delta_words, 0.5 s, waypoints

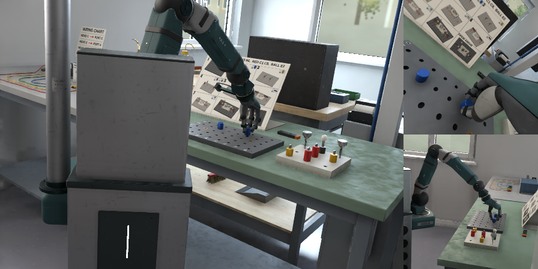R 200 373 1420, 0 100 2, 69 -1 73, 14, tips 15 33 125, 22 62 126, 4 62 125. Base. Camera 1272, 2 28 96, 100 -9 0

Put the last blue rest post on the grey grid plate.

R down 8 close 14t501504499i499497499m500499500 B500500500
